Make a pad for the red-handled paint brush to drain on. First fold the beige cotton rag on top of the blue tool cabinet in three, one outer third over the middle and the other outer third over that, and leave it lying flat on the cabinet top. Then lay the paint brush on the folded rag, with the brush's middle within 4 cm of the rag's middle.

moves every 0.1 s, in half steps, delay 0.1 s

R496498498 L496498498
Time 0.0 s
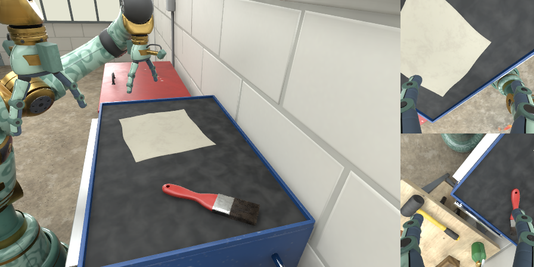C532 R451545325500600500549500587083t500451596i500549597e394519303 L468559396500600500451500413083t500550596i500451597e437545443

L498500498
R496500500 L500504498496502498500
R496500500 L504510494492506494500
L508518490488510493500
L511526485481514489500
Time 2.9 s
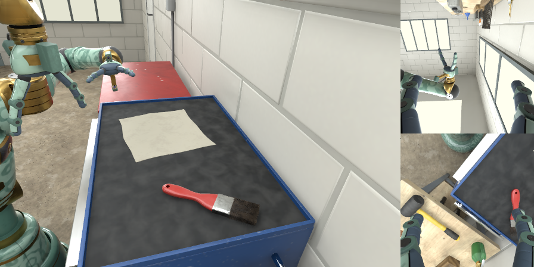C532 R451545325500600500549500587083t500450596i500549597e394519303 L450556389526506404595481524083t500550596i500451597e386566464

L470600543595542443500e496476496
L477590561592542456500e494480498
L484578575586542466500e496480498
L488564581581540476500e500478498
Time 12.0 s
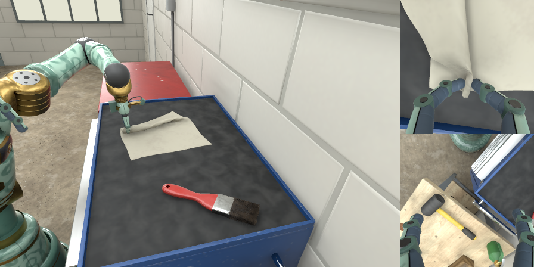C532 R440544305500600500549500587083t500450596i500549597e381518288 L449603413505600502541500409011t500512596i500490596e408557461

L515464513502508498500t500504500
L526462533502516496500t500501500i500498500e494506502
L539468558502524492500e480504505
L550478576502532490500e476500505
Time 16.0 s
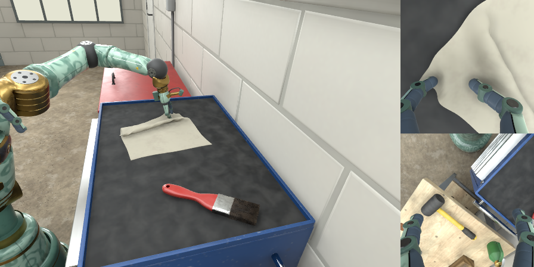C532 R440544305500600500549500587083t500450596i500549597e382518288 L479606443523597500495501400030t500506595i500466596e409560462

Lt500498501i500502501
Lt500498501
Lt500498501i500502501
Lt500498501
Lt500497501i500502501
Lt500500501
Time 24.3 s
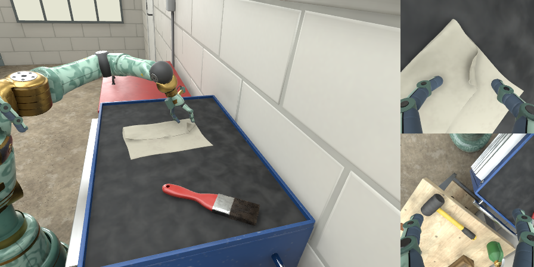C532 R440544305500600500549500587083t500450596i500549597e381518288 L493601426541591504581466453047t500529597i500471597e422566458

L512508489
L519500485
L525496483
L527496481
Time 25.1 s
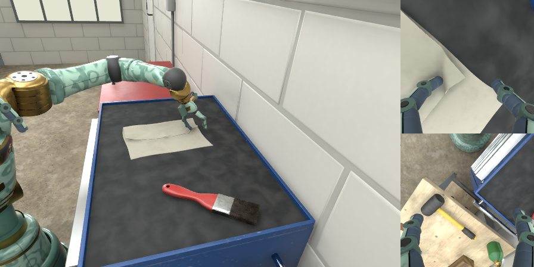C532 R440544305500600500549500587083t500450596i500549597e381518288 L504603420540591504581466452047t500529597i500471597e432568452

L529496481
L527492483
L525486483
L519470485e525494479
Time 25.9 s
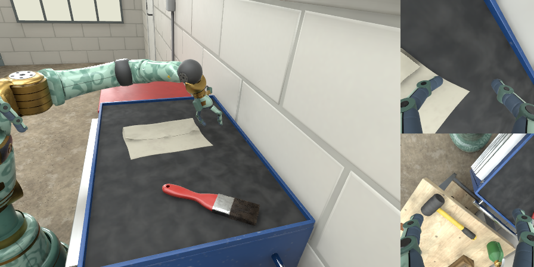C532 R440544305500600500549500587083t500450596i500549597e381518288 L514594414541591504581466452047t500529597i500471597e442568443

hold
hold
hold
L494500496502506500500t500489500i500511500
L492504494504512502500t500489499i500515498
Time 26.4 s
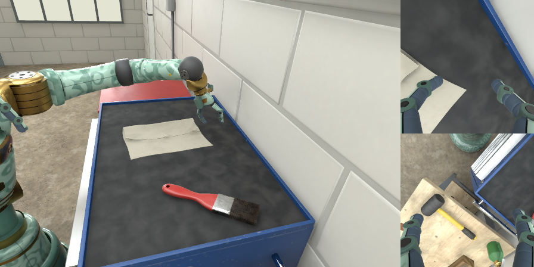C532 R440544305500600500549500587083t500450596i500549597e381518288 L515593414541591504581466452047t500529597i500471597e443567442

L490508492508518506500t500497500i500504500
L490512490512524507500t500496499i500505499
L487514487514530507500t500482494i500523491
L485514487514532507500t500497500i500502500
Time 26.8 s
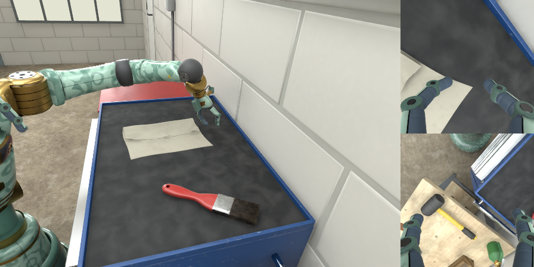C532 R440544305500600500549500587083t500450596i500549597e381518288 L513595412538592504575472441030t500521596i500480596e443568442

L485514489512530507500t500490497i500515495
L485514489512530507500t500508503i500489504
L485514487514532509500
L485514487514530509500
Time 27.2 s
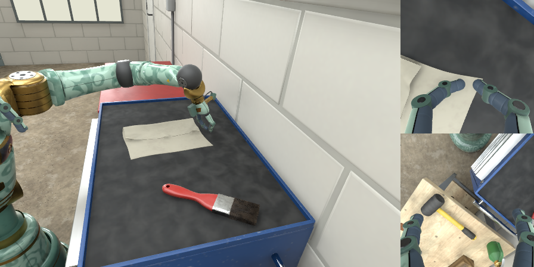C532 R440544305500600500549500587083t500450596i500549597e381518288 L511598410534594505561483422007t500511594i500493594e444568441

L487514487514530507500
L487514487512530507500i500498500
L487516489510526508500
L490518492508520506500
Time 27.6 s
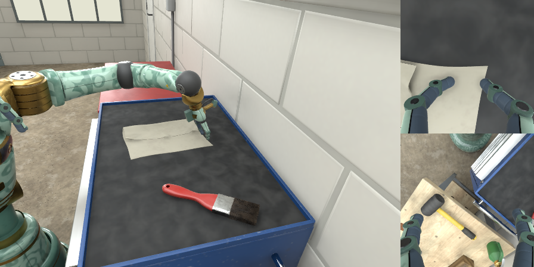C532 R440544305500600500549500587083t500450596i500549597e381518288 L509602407529595508542495409025t500518597i500482597e445569440

L494518496506510502500
L496518498502504500500
L496516498
L496512500
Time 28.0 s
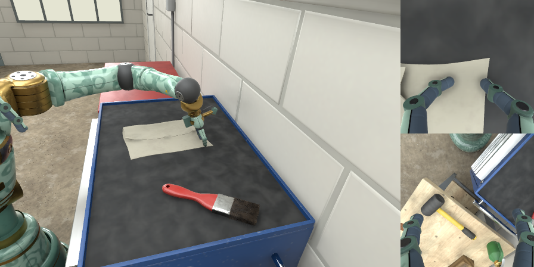C532 R440544305500600500549500587083t500450596i500549597e381518288 L508606406528596509533500406025t500518597i500482597e445570440

hold
hold
Lt500496500i500503501
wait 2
Lt500496501i500504501
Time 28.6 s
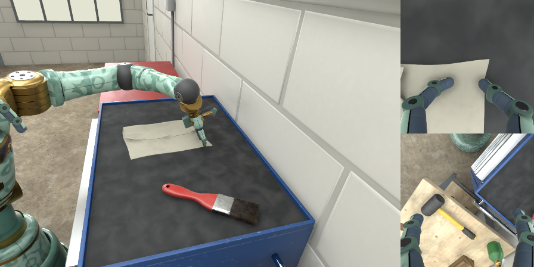C532 R440544305500600500549500587083t500450596i500549597e381518288 L507606406528595509533499405022t500516596i500482596e445570440

L498512500
Lt500496500
Lt500495500i500499500
Lt500495500
Lt500495500
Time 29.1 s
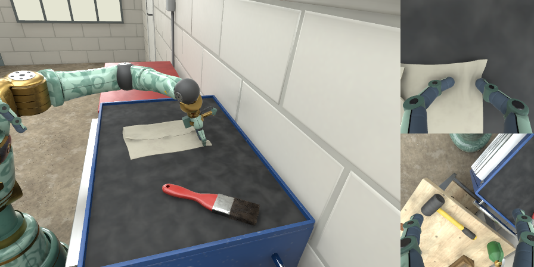C532 R440544305500600500549500587083t500450596i500549597e381518288 L508606406528595509533499405019t500513596i500482596e445570440

hold
Lt500496500i500499500
Lt500496501i500499501
Lt500499500i500502500
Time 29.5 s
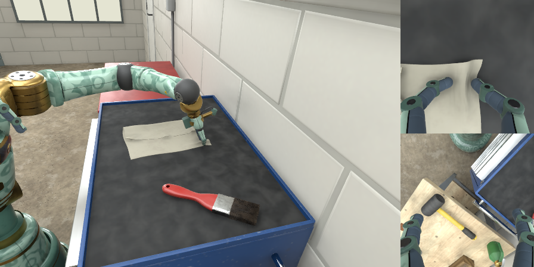C532 R440544305500600500549500587083t500450596i500549597e381518288 L508606405528595509532499405016t500508596i500481596e445570440

Lt500495498i500510498
Lt500490495i500519494
Lt500490495i500520494
Lt500493497
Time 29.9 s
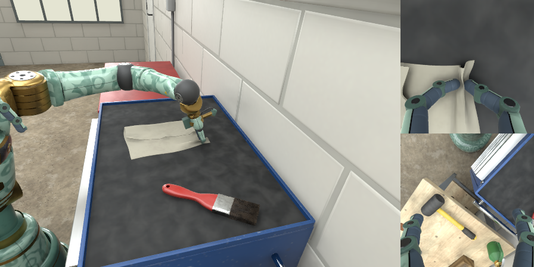C532 R440544305500600500549500587083t500450596i500549597e381518288 L507607406528596509532500405001t500501592i500489593e445570440

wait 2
Li500513496
L498504502t500493497
L498498502
L496490504i500514495
L494474508t500492496
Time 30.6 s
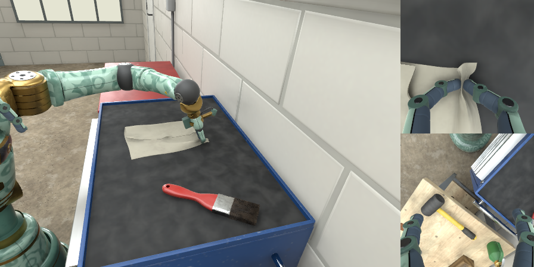C532 R440544305500600500549500587083t500450596i500549597e381518288 L507607406528596509532500405000t500501593i500490594e445570440

L491458512t500493497i500512495
L485454523t500496499i500506498
L480456533t500497500i500505499
L478468547
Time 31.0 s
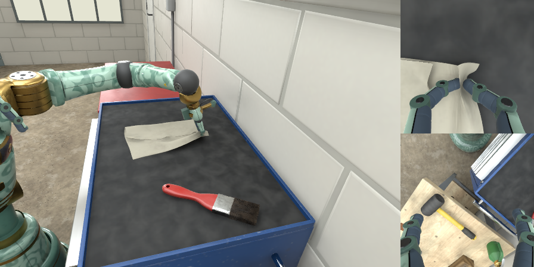C532 R440544305500600500549500587083t500450596i500549597e381518288 L506600409528596509533500406000t500501594i500490595e443568442

L479484557t500497499i500506498
L483502557t500496499i500507498
L486516553t500496498
L494524542
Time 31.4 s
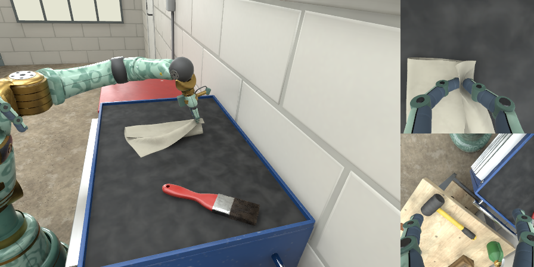C532 R440544305500600500549500587083t500450596i500549597e381518288 L502596420528596509533500406000t500501595i500490596e437567448

L499528530t500496498i500508497
L501524516
L498516506
L498506500
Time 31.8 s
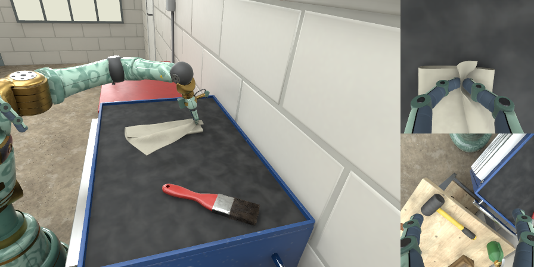C532 R440544305500600500549500587083t500450596i500549597e381518288 L502602427528596509533500406000t500501595i500490596e433568451

hold
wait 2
Lt500498499i500506498
L496496500t500508501i500498500
L496494502t500519502i500490501
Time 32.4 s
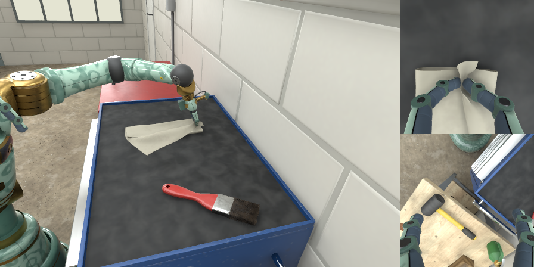C532 R440544305500600500549500587083t500450596i500549597e381518288 L502603428528596509533500406001t500501595i500490596e433568451

L494490504t500521501i500487501
L494484506
L492478504
L484470497500504502500
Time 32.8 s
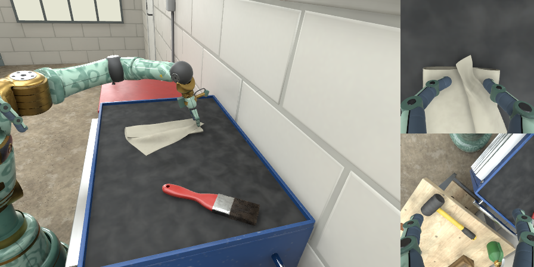C532 R440544305500600500549500587083t500450596i500549597e381518288 L502601429528596509533500406032t500522597i500479597e433568451

L471464483500508504500t500501500
L452466464500514508500
L435472447498520510500
L427484437499522512500
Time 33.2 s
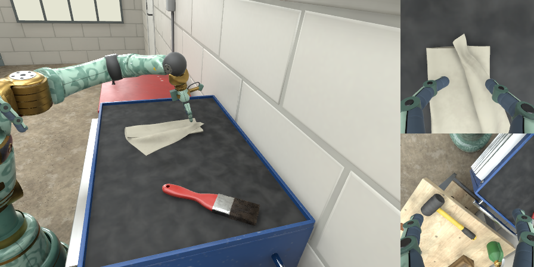C532 R440544305500600500549500587083t500450596i500549597e381518288 L495594423524597507525501403035t500523596i500477597e431567452

L425492436499524514500
L423496434499524514500
L423498434497524514500
L425498436497524512500
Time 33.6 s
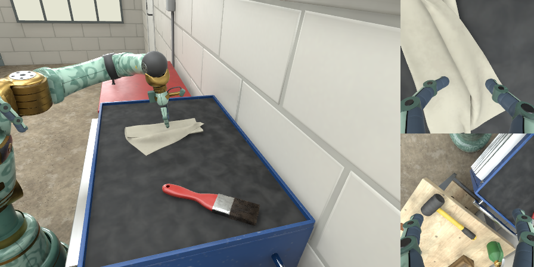C532 R440544305500600500549500587083t500450596i500549597e381518288 L479593410516599503508502400035t500523596i500477597e430566453

L429498439499522512500
L444498453498518510500
L462498468498512506500
L481498483
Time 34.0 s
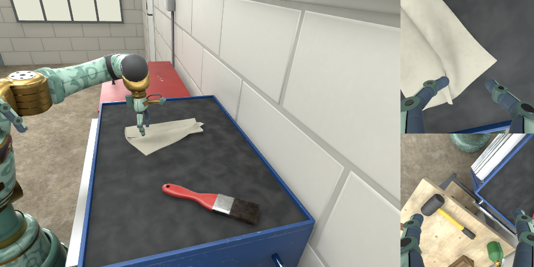C532 R440544305500600500549500587083t500450596i500549597e381518288 L465593398508600499492500400035t500523596i500477597e432566452

L492498494
hold
hold
L502508498
L506518498
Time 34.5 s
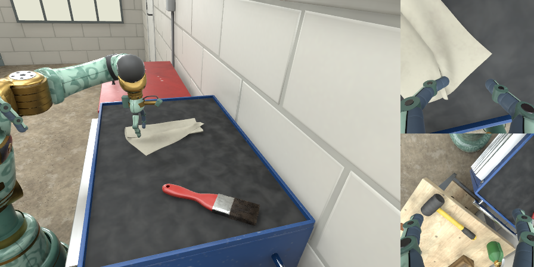C532 R440544305500600500549500587083t500450596i500549597e381518288 L464593397507600499491500400035t500523596i500477597e433566451

L512532497
L514542497
L512542497
L508536498
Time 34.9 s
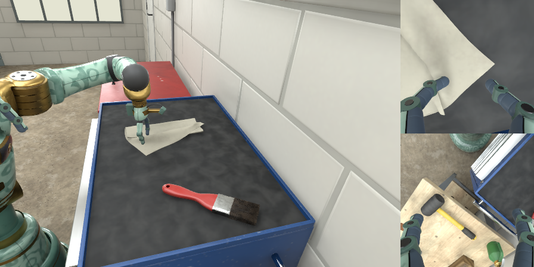C532 R440544305500600500549500587083t500450596i500549597e381518288 L467600396507600499491500400035t500523596i500477597e433567451

L504530498500502500500
L500522500
L498514500
L498512500
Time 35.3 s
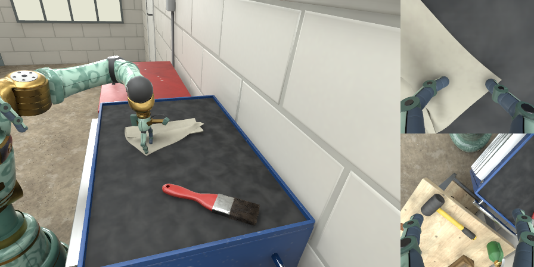C532 R440544305500600500549500587083t500450596i500549597e381518288 L468606396507600499491500400035t500523596i500477596e433568451

hold
hold
L498510502t500495501i500504501
L498510506
L498510508
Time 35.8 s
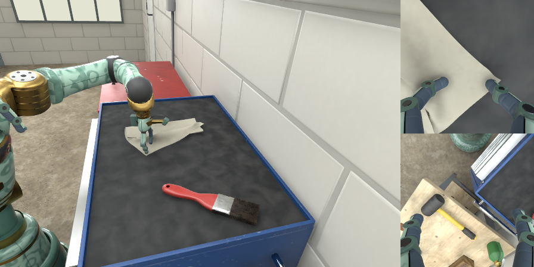C532 R440544305500600500549500587083t500450596i500549597e381518288 L468606396507600499490499400035t500523596i500477596e433568451

L498512510t500501500i500504501
L499512512t500501500i500504501
L499512512i500504501
L498510510t500499500i500504501
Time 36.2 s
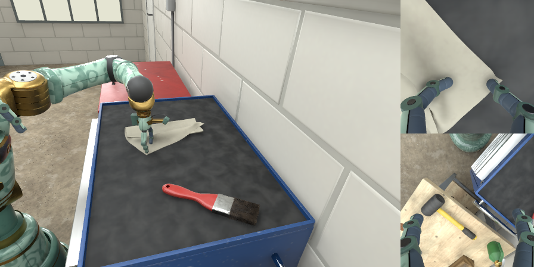C532 R440544305500600500549500587083t500450596i500549597e381518288 L469606398507600498490499400032t500526596i500482596e432568452

L498510510t500499500i500503501
L498510510t500499500i500503501
L498510510t500499500i500503501
L498510510t500499501
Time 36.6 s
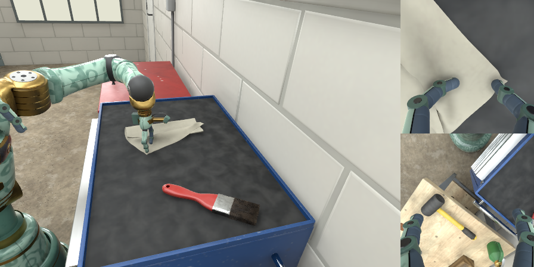C532 R440544305500600500549500587083t500450596i500549597e381518288 L469606399507600498490499400030t500530596i500488595e431568453

L498510508t500499501i500502502
Li500501502
Lt500497501i500501502
Lt500498501i500502502
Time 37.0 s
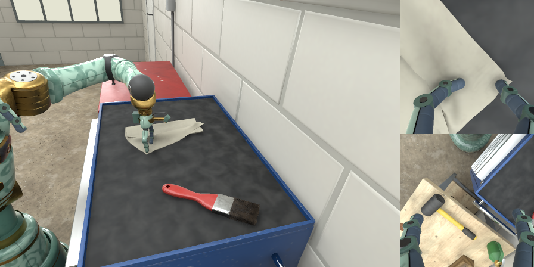C532 R440544305500600500549500587083t500450596i500549597e381518288 L469606400507600498491499400029t500533596i500493595e430567453

hold
L496510502i500502501
Lt500497500i500502501
hold
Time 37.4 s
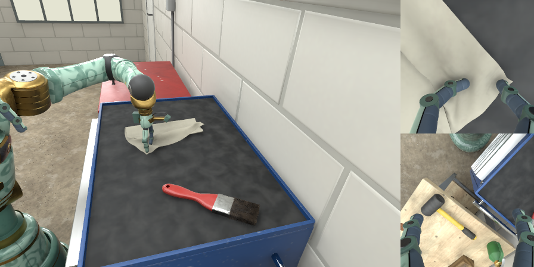C532 R440544305500600500549500587083t500450596i500549597e381518288 L469606401507600498491498400026t500534596i500498595e430567453

Li500501502
Li500501502
Li500501502
Lt500495501i500497501
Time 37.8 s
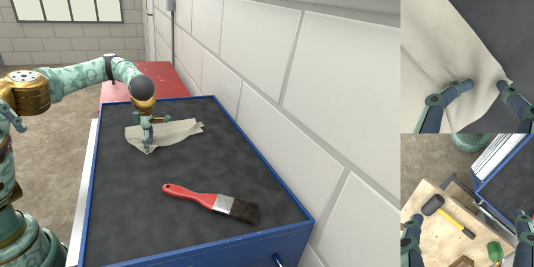C532 R440544305500600500549500587083t500450596i500549597e381518288 L469607401507600498491498400021t500534595i500502595e430567453

Lt500489501i500504498
Lt500482499i500511493
Lt500480498i500514490
Lt500481498i500511492
